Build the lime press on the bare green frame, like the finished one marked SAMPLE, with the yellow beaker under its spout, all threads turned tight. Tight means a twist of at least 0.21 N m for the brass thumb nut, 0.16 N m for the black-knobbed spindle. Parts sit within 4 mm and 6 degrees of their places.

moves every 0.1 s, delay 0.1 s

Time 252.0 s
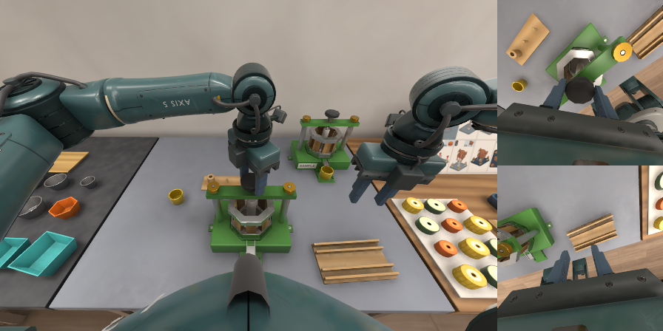C543 R560580304499600500599501488041e622517262 L501582317501600501548500412050e426534309 E500543

hold
hold
L500500499500500500510
hold
L500500499
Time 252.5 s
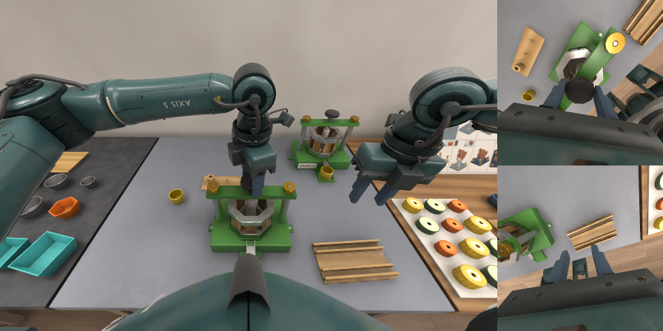C543 R560580304499600500599501488041e622517262 L501582317501600501538501407053e426534309 E500543

hold
L500500500499496500500
L500500500499477500500
L500500500500456500500
L500500500500446500500
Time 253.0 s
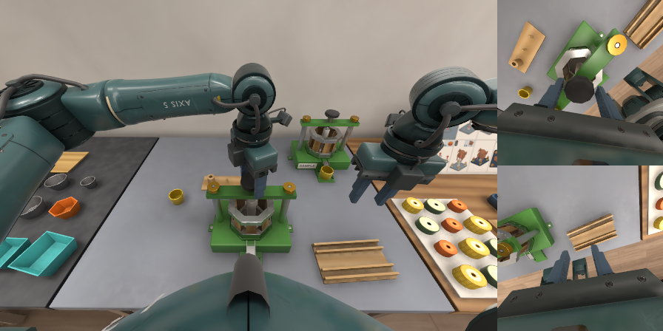C543 R560580304499600500599501488041e622517262 L501582317501600500550500414060e426534309 E500543

L500500500500443500500
L500500500500443500500e499493499
L500500500500444500500
L500500500500444500500
L500500500500443500500
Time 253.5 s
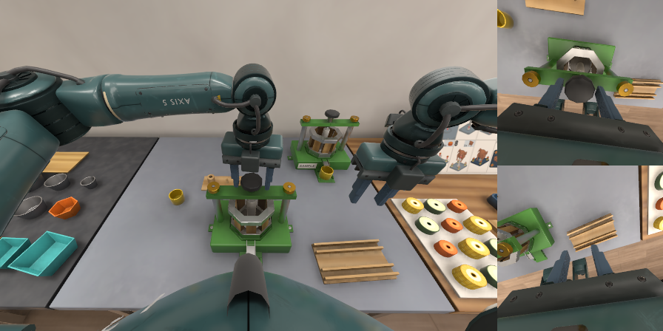C543 R560580304499600500599501488041e622517262 L501582317501600501600499498060e426531309 E500543

L500500500500443500500
L500500500500443500500e498491498
L500500500500443499500
L500500500500444500500
L500500500499444500500
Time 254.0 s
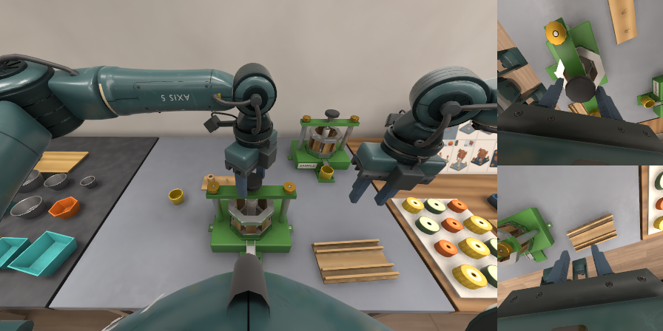C543 R560580304499600500599501488041e622517262 L501582317501600501551499586060e426528308 E500543

L500500500499444500500
L500500500500444500500
L500500500500444500500
L500500500500443500500e501490498
L500500500500443500500
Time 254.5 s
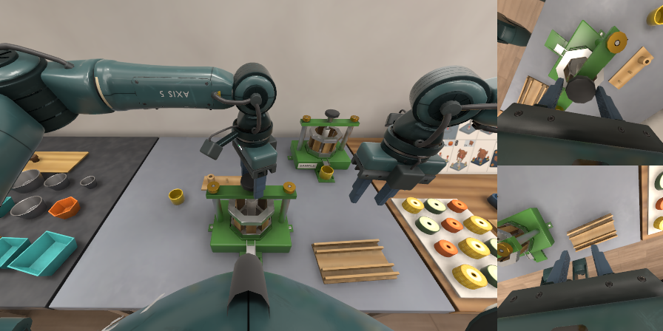C543 R560580304499600500599501488041e622517262 L501582317501600500451500587060e426525307 E500543

L500499500500444500500
L500500500500443500500
L500500500500443500500
L500500500500443500500e503489497
L500500500499444500500
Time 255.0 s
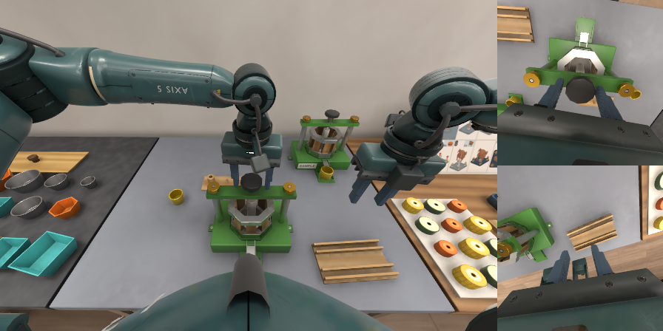C543 R560580304499600500599501488041e622517262 L501582317501600500400501501060e426520306 E500543

L500500500499448500460
L500500500500467500460
L500500500500487500460
L500500500500498500460
L500500500500504500490
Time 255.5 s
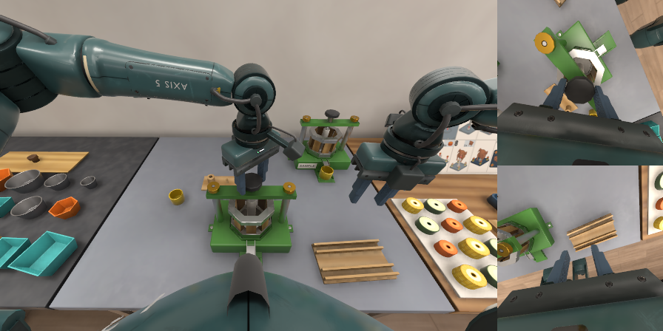C543 R560580304499600500599501488041e622517262 L501582317501600500424501435051e427516305 E500543

L500500500500522500490
L500500500500541500490
L500500500500550500500
L500500500500552500500e499506502
L500500500500552500500
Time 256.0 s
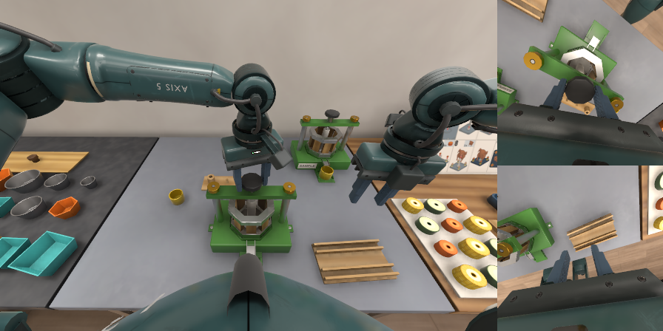C543 R560580304499600500599501488041e622517262 L501582317501600500402501480050e426519306 E500543

L501500500501553500500
L501500500501552500500
L501500500500552500500
L501500500500552500500
L501500500500552499500
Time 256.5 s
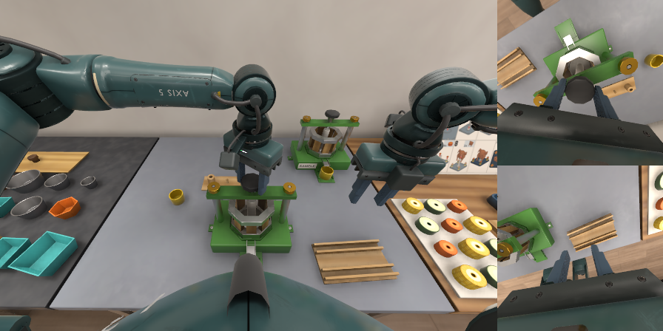C543 R560580304499600500599501488041e623517262 L500582317500600500428500569050e426523307 E500543

L501500500500552499500
L502500500500553499500
L502500499500553499500e501505501
L502500499500550499500
L502500499500539499500
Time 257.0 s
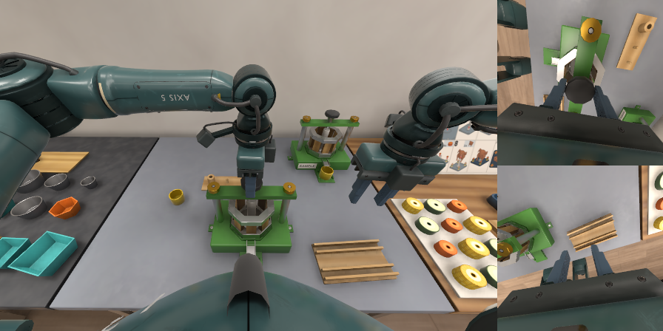C543 R560580304499600500599501488041e623517262 L500582317500600500516500599050e426527308 E500543

L502500499500528499500
L502500499500522499500
L502500499500521499500
L502500499500521499500
L502500499500521499500
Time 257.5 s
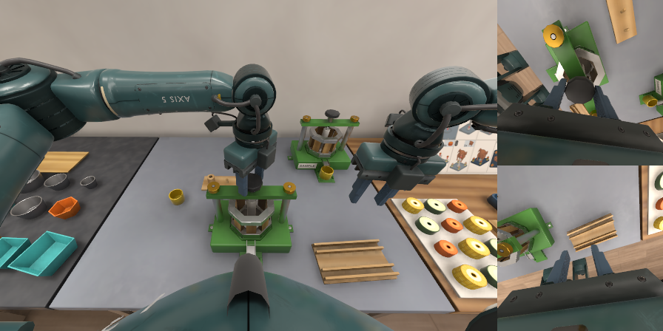C543 R560580304499600500599501488041e623517262 L500582318500600500565500576050e426529308 E500543

L502500499500521499500
L501500499500521499500
L501500498500521499500
L501500498500520499500
L500500500500499500500
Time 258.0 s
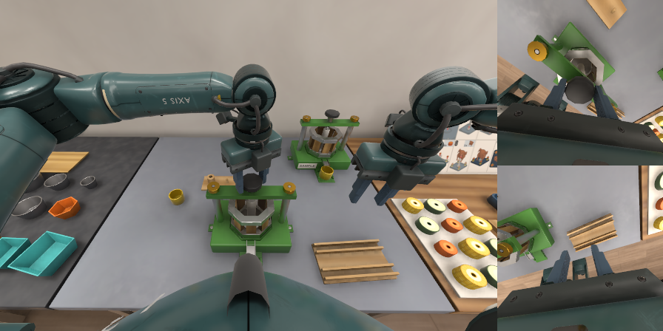C543 R560580304499600500599501488041e622517262 L500582318500600500589500546050e426531308 E500543

hold
hold
hold
hold
L500500500500502500500
L500500500500504500500
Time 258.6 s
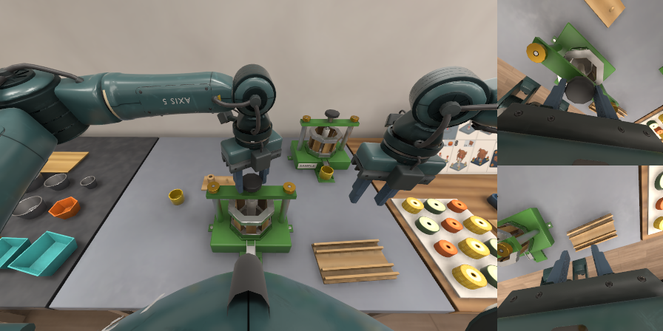C543 R560580304499600500599501488041e622517262 L500582318500600500589500546050e426531308 E500543

L500500500500504500500
hold
hold
L500500500500504500500
L500500500500507500500
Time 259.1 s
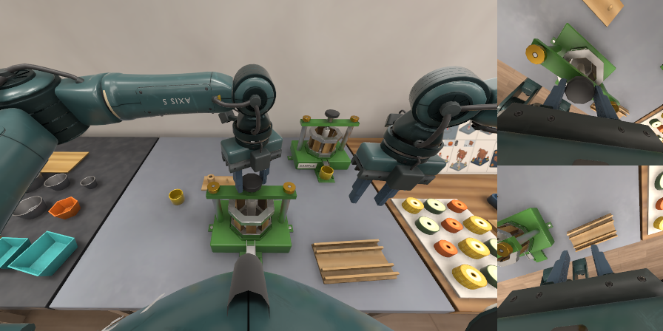C543 R560580304499600500599501488041e622517262 L500582318500600500590500543050e426531309 E500543

hold
hold
L500500500500501500512
hold
hold
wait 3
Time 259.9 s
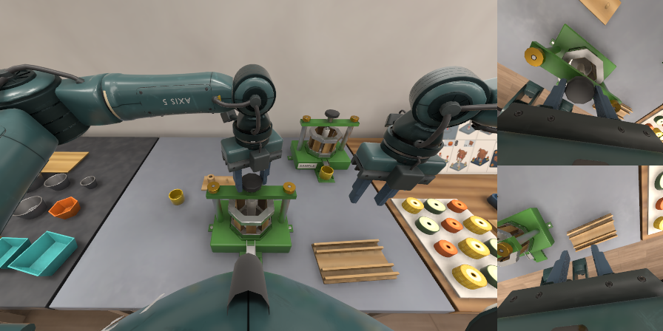C543 R560580304499600500599501488041e622517262 L500582318500600500593500538050e426531309 E500543

hold
hold
hold
hold
L500491499
L498481500500498500503
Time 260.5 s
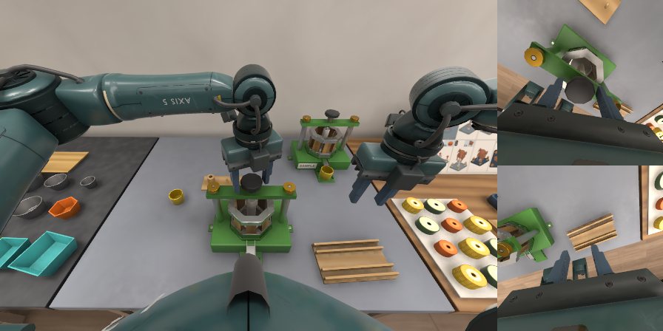C543 R560580304499600500599501488041e622517262 L500582318500600500593500537062e426531309 E500543

L489478504500495500500
L477482510500491500500
L461495516500486500500
L449510521500482500500
L445521523500480500500
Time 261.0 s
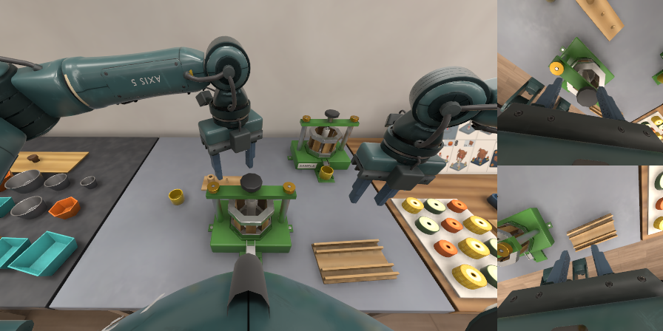C543 R560580304499600500599501488041e622517262 L488575323500600501585500552065e418528306 E500543

L446526522500481500500
L449530521500482500500
L450533521500482500500e468513481
L451535521500482500500
L453537520500483500500
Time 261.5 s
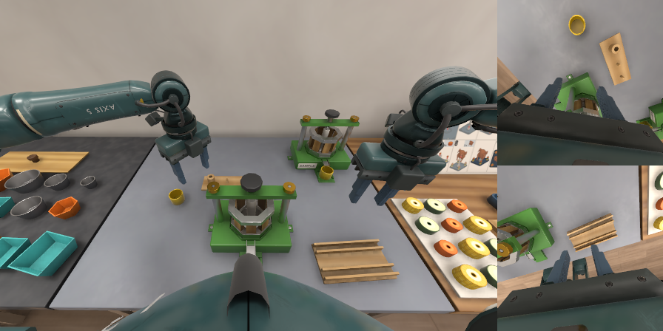C543 R560580304499600500599501488041e622517262 L460590335501600500562499578065e397536297 E500543

L456542518500484500500
L460544516500485501500
L466545514501487501500
L474544511501491500500
L485535506500495500500
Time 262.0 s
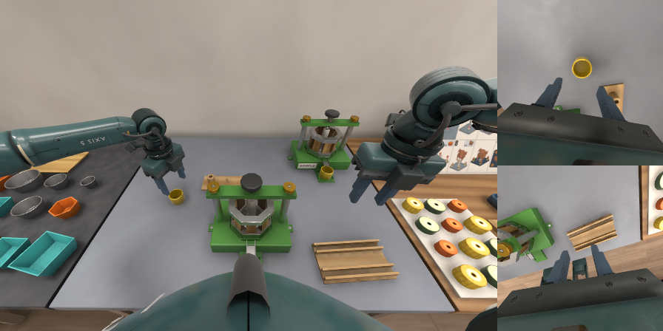C543 R560580304499600500599501488041e622517262 L438614344500600500538500592065e388545290 E500543

L494523503500498500500
L499511501
hold
hold
hold
hold
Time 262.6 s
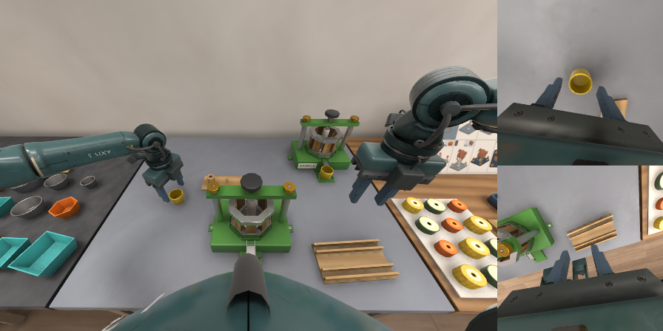C543 R560580304499600500599501488041e622517262 L435622345500600500536500593065e388550289 E500543

L500509500
L500518500
L500521500
L500517500
L500510500
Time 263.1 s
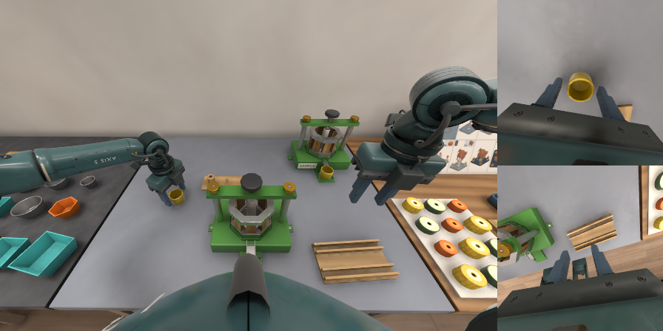C543 R560580304499600500599501488041e622517262 L435629345500600500536500593065e389553289 E500543

hold
hold
hold
L500500500500500500496
hold
L500500500500500500496
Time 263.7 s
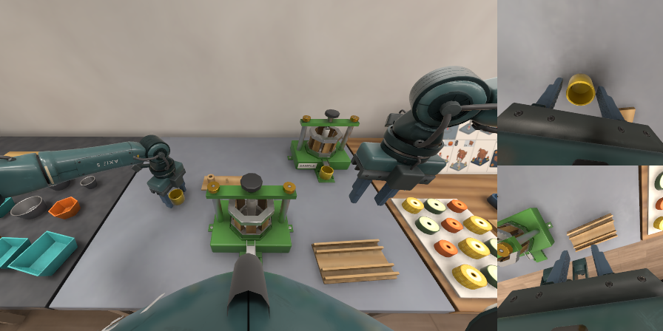C543 R560580304499600500599501488041e622517262 L435631345500600500536500593061e389554290 E500543

hold
L500500500500500500496
hold
L500500500500500500496
hold
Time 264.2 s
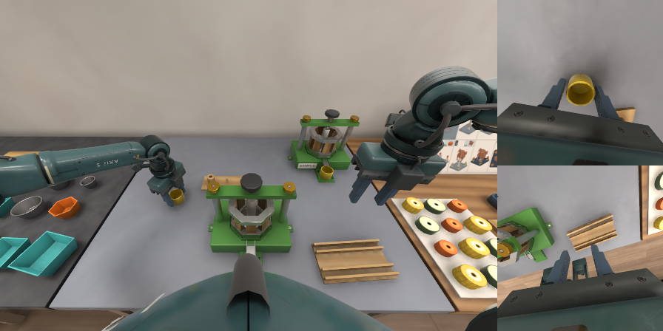C543 R560580304499600500599501488041e622517262 L435631345500600500536500593053e389554290 E500543

L500500500500500500496
hold
L500500500500500500496
hold
L500495499
L501486498
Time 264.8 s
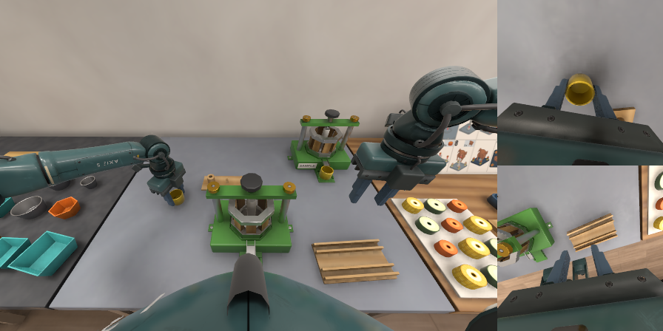C543 R560580304499600500599501488041e622517262 L435631345500600500536500593046e389554290 E500543

L504476487500504500500
L509469470500511500500
L513467455500516500500e482483483
L517470447500519500500e485484484
L522473444499521500500e488488487
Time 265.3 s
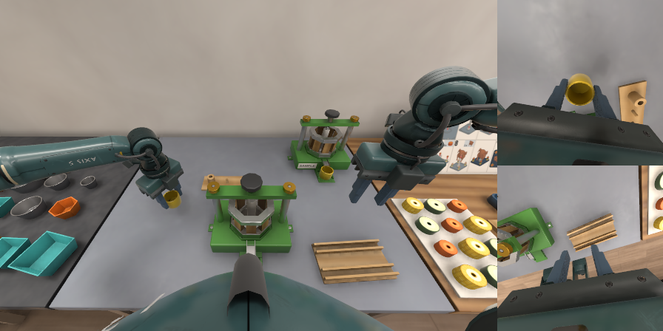C543 R560580304499600500599501488041e622517262 L440616330500600501551499586046e383548285 E500543

L526476444499523500500e495491494
L532479447499524500500
L539481451499525500500
L547485455499526500500
L553489462499525500500
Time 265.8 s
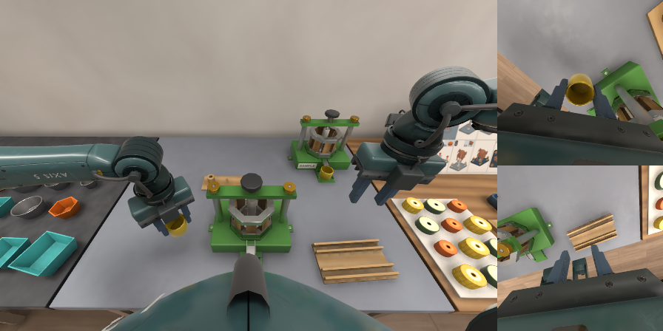C543 R560580304499600500599501488041e622517263 L457605302500600501583499556046e382543284 E500543

L558494469499525499500e554497544
L561501476500524499500e564498543
L561512481500523499500
L558523485499521499500
L547535490499516499500
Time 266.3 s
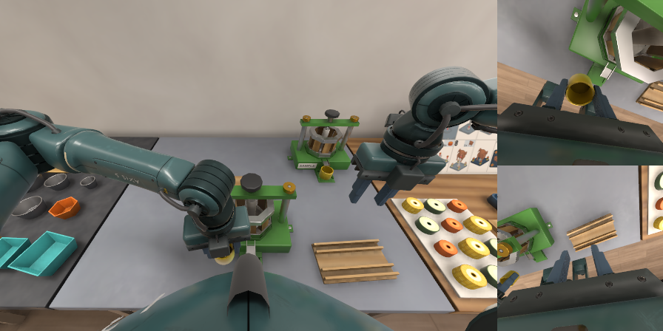C543 R560580304499600500599501488041e622517263 L488606288501600500599499514046e412543305 E500543

L531547495500511499500
L517546497501506499500
L506534499
L501519501500500500500
L500508501
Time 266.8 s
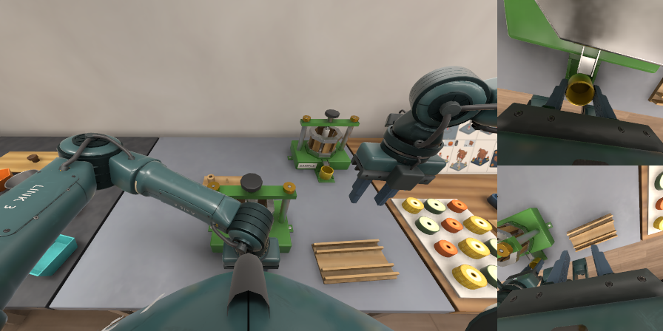C543 R560580304499600500599501488041e622517262 L500626285501600500600499500046e430556309 E500543

hold
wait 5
L500502500
L500504501
L500505501
L500505502
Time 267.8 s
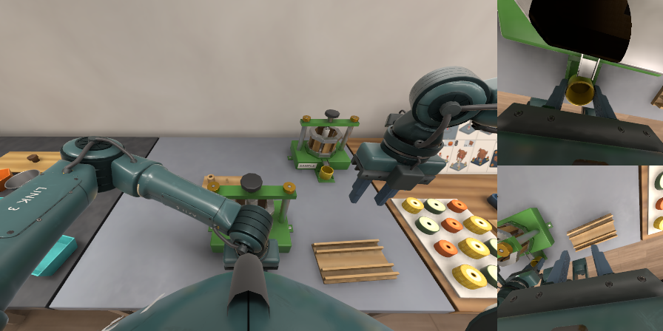C543 R560580304499600500599501488041e622517262 L500627286501600500600499500046e430557309 E500543

L500504503
L500503504
L500502505
L500501505
L500500505
